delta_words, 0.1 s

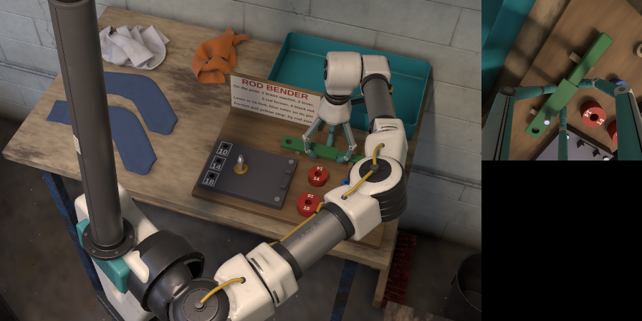R 209 1288 1001, -1 100 0, -24 -1 -97, 49, tips 0 -17 197, 31 21 200, -31 21 200. Camera 1330, -1 80 60, 100 1 0

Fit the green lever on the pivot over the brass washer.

R left 11 up 33 near 8 tipaway 0 close 15t500526490i496480497m506479497
